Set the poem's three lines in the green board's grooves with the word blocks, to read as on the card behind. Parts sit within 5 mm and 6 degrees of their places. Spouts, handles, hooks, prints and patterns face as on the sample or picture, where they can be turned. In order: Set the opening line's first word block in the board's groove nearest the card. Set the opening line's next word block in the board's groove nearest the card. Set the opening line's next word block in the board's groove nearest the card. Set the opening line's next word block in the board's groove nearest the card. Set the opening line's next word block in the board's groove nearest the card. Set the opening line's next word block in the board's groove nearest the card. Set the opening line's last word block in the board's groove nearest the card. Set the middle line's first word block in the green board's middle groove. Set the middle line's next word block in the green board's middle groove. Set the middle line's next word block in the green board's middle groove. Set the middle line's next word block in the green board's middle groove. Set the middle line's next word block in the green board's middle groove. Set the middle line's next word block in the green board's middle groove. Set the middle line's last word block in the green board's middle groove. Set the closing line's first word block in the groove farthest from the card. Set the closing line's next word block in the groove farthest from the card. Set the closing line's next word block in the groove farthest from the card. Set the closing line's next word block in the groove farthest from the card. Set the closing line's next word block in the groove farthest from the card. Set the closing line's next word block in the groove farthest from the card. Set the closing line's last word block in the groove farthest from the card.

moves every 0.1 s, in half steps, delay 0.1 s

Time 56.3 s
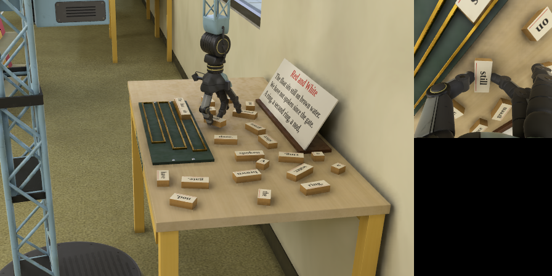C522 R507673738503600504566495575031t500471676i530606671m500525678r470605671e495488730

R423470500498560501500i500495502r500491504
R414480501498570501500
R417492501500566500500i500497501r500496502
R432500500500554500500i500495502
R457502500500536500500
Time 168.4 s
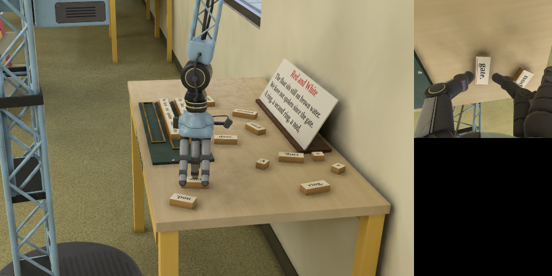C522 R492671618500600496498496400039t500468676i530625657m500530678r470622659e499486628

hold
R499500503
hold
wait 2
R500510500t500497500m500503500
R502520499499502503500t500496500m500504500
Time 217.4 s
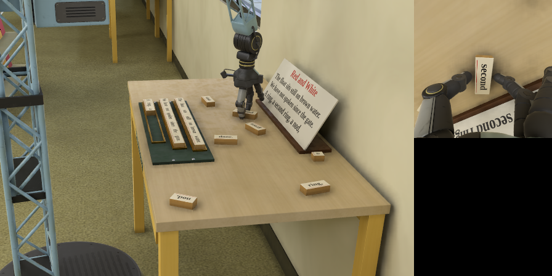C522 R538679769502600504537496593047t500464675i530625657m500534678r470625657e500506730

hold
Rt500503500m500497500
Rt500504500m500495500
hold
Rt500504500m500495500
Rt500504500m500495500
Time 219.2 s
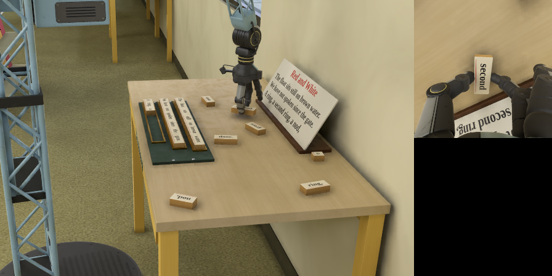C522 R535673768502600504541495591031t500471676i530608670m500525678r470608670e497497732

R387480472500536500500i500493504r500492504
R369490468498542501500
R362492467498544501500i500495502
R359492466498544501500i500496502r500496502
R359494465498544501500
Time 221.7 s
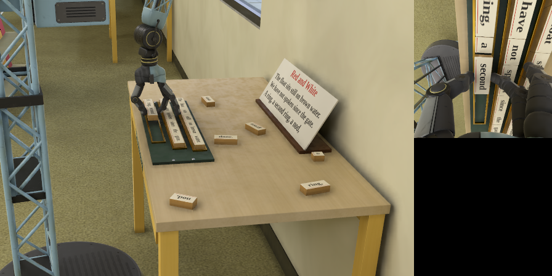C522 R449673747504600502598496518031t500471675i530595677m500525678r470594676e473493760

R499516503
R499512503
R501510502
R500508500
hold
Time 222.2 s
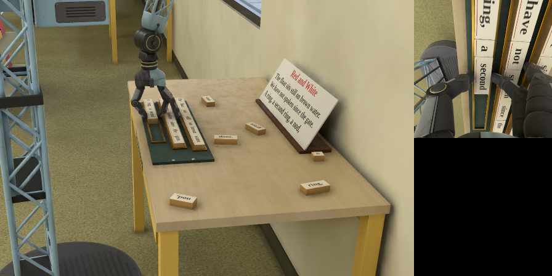C522 R449676748504600502598496519031t500471675i530595677m500525678r470594676e474496761

hold
Rt500504499m500493498
Rt500499500m500499500
R500504500m500501500
Rt500499500
R500502500t500499500m500501500
Rt500499500i500502499m500502500r500502499
Rt500498500i500504498m500503500r500504498
Rt500498500m500504500
R500498500t500498500
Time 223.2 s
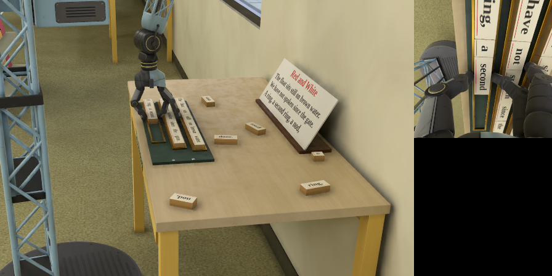C522 R449677748504600502598496518036t500468675i530598675m500527677r470597674e474496761

R502492499t500499500m500504501r500501500
R502482499t500501500m500504501
R501472497t500502500
R507466492500496500500t500501500i500510495m500501500r500510495
R520466478500492500500i500516490m500499500r500515491
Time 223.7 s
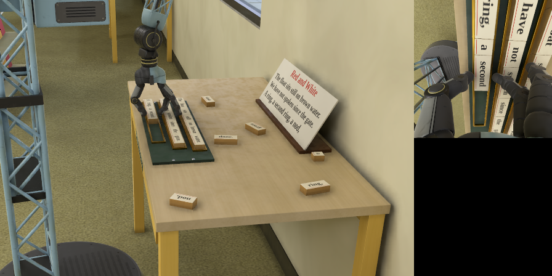C522 R449672747504600502598496519040t500468675i530601674m500531678r470600673e473491760

R541474458500484500500i500516490m500499500r500516490
R564482436500476500500i500514490r500514491
R582488415500468500500i500511491r500510493
R593492403500464500500i500508493r500508494
R599494397500464500500r500505496
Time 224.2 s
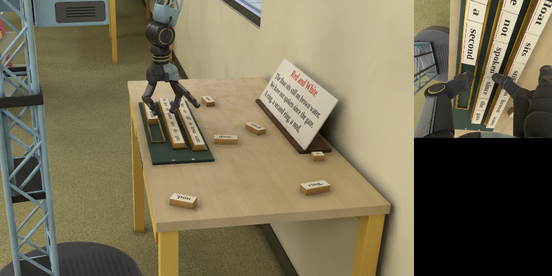C522 R466667731504600503591495541039t500468675i530622659m500530678r470621660e485485743

R601496396500462500500
R601496396500462500500r500501499
R598496395498462501500
R600496394500464500500
R598496400499464498500r500502498
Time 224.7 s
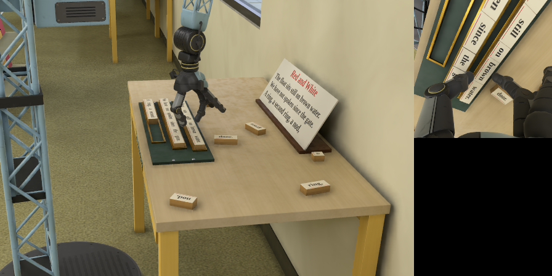C522 R489666707502600503574496567039t500468675i530624657m500530678r470623659e498483719

R593498403499466498500
R586498411500468500500
R582500415500470500500
R576500421500472500500
R567500430500474500500
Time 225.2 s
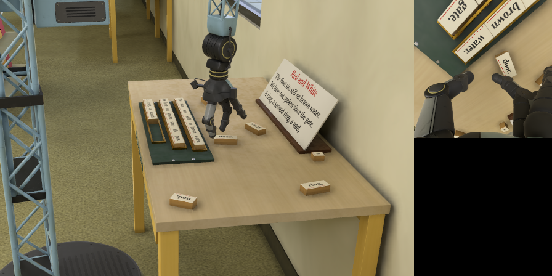C522 R513666681501600504549496587039t500468675i530624657m500530678r470623659e506481679

R564500434499476498500
R566500433501476497500
R569500429502474499500e492516375
R573500425502472499500e488522380
R581504418500470500500e487530391
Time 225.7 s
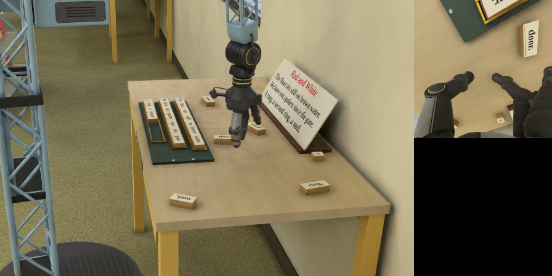C522 R530666663500600504528496596039t500468675i530624657m500530678r470623659e505484648

R587506413500468500500e484540390
R592508405502464499500
R597510398501462497500
R600512394501462497500
R601512396499462498500
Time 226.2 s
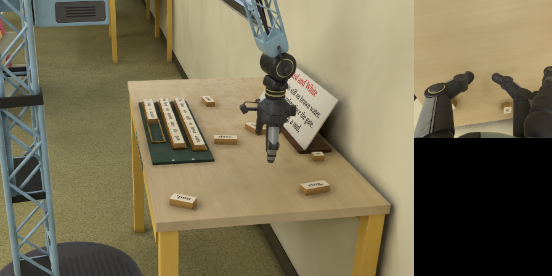C522 R554668638499600504496495600039t500468675i530624657m500530678r470623659e500499619

R598512400499464498500
R596512403501464497500
R582510415501468497500
R563508432499474498500
R542504459498484496500
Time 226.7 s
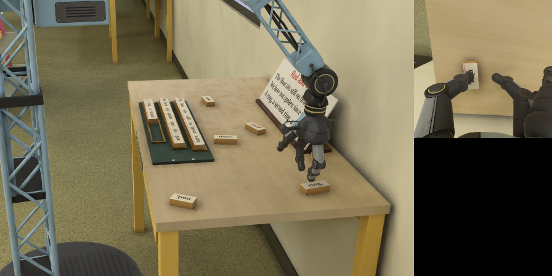C522 R576671615497600505467494594039t500468675i530624657m500530678r470623659e496520605

R524502481498492496500
hold
hold
hold
R502500504
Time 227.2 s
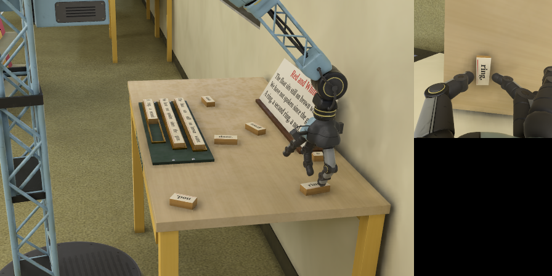C522 R579671612499600504464496593039t500468675i530624657m500530678r470623659e496522605

hold
Rt500498501m500501500
R499506503t500496501m500504500
R499514503500498500500t500496500
R499526503t500497500
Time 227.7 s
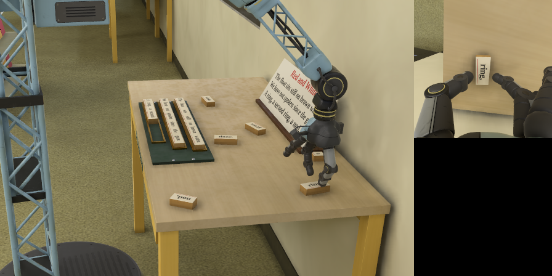C522 R579672613499600504464496593043t500466676i530624657m500532678r470623659e496523606

R501532502
R501530502
R500522500
hold
R499504498
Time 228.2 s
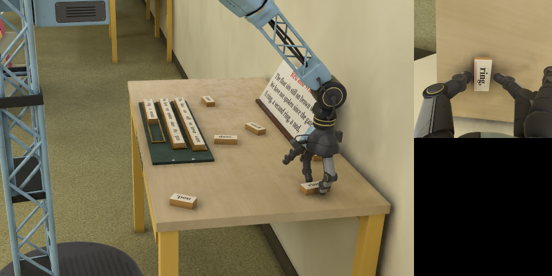C522 R579678613498600504463496593047t500464676i530624657m500534678r470623659e497529607

R499500498
hold
Rt500501500m500499500r500502498
Rt500505500m500495500
hold
Rt500505500m500495500
Rt500505500m500495500
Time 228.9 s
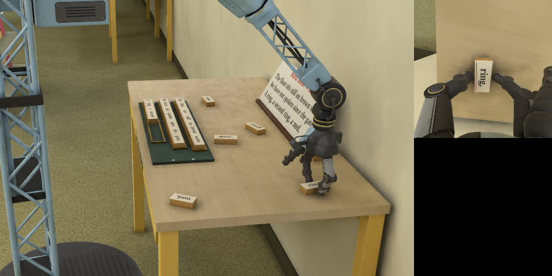C522 R579678613499600504463496593040t500467676i530624657m500530678r470622659e497529607

Rt500505500m500495500
Rt500505500m500495500
Rt500502499m500496498r500502498
Rt500505498i500495504m500491497r500499500
Rt500508497i500493506m500486495r500495504
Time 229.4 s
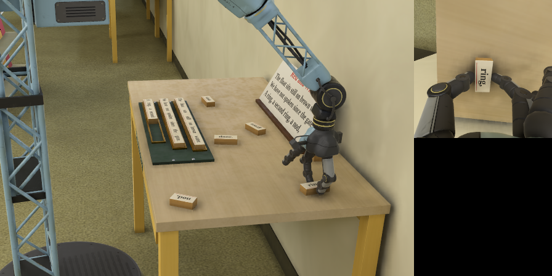C522 R579678613499600504463496593033t500471676i530624657m500527678r470621660e497529607

Ri500492506r500493506
R500494500t500509498i500492506r500494504
R500488500i500492506r500495503
R496478505i500492505r500496503
R490472510500504500500i500492505r500492505
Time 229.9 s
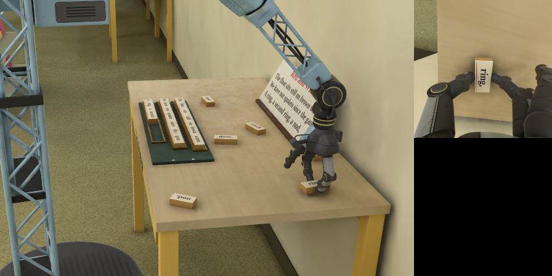C522 R579676613499600504463496593031t500472676i530611668m500526678r470610669e497527607

R471466527500512500500i500492505r500493504
R448468544501520502500i500492505r500497501
R425476567501528502500i500492504r500497501e500418516
R407486584501536502500i500492504r500495502e506416533
R394492595501542502500i500494503r500493503e514412556
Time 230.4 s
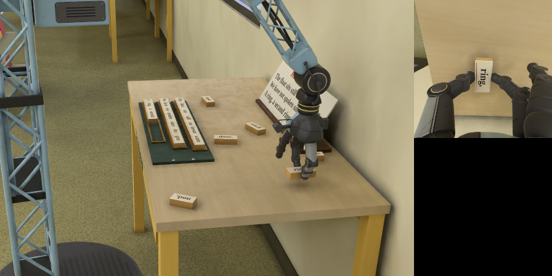C522 R565670626499600504482496598031t500472676i530598674m500526678r470602673e497508610

R389494598499544503500r500494503e521416577
R391494597499542503500
R393496596501542502500
R397496591501540502500
R400496588501540502500
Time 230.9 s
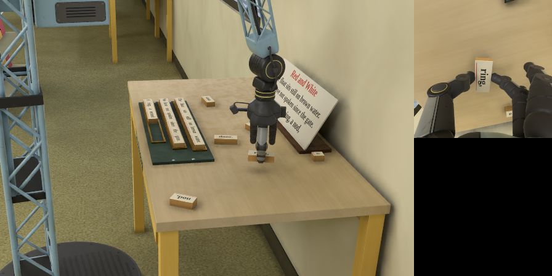C522 R537669650501600505520495598031t500472676i530595676m500526678r470596676e504490636

R405496585499538503500
R406496582499536503500
R408498583499536503500
R405498585501536502500
R402498589501538502500
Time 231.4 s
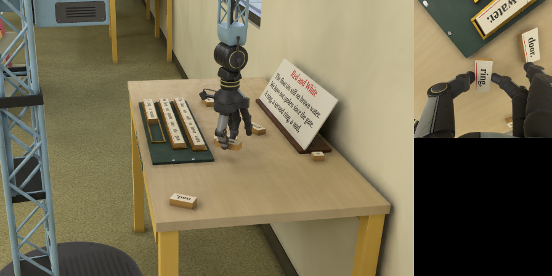C522 R513668672502600504552495586031t500472676i530595676m500526678r470596676e507484669

R395498592498540501500
R393498596498542501500
R389498598498542501500
R390500595501542502500
R388502596501542502500
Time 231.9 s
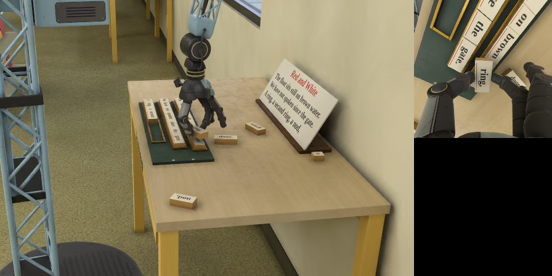C522 R486668696503600503579496561031t500472676i530595676m500526678r470596676e505485701

R389502598501544502500
R391500597500542500500
R395500592500540500500
R409500580500534500500
R429500563501528502500
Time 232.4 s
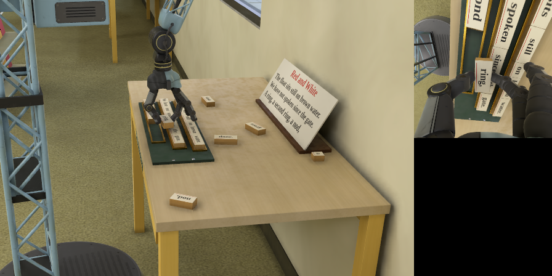C522 R459668720504600501596496528031t500472676i530595676m500526678r470596676e497491727

R454500541501518502500
R475500520501510502500
R491500509
hold
hold
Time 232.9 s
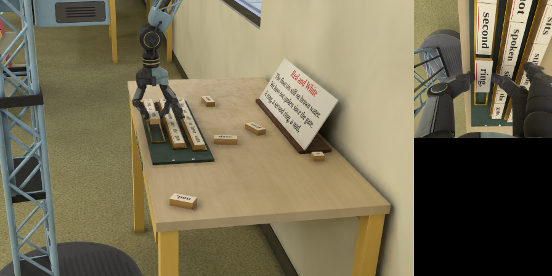C522 R453668726504600501598496519031t500472676i530595676m500526678r470596676e495493732

hold
hold
R500508500
R499514498500502500500
R500520500
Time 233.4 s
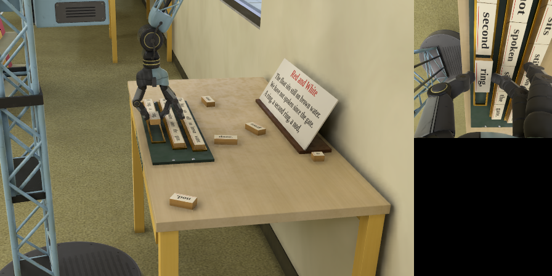C522 R453670726503600501598496519031t500472676i530595676m500526678r470596676e496495732

R499522503
R498522505
R498520505
R499516503
R498512501
